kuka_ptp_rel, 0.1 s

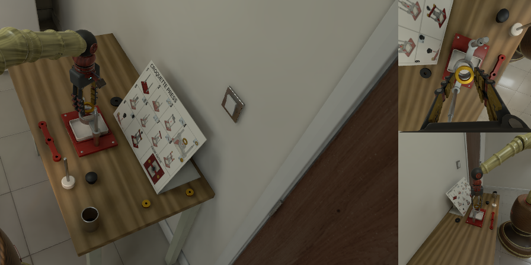R joints -25 18 21 79 0 62 -80, 605 266 938, 0 0 -100, -97 -25 0, 51. Torso joints 82. Base. Camera 203 -582 1944, 52 40 -75, 77 -61 20

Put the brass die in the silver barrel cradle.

PTP_REL {A1 0.02, A2 0.15, A3 0.17, A4 0.05, A5 0.00, A6 -0.37, A7 -0.02}
GRIP(42.0)
